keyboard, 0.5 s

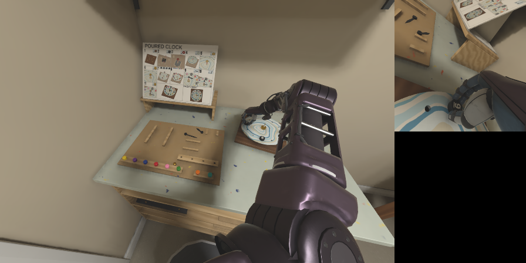R 278 472 570, -5 100 6, -71 -7 70, 17, tips 12 24 105, 21 52 105, 6 53 105, -9 36 47, -18 35 43. Base. Head -34 44. Camera 531, 0 69 72, 100 0 0

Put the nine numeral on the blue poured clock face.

> z19 thumb -3 -35 9 index 2 21 3 middle 1 23 5 ring 1 -3 3 little 0 0 3
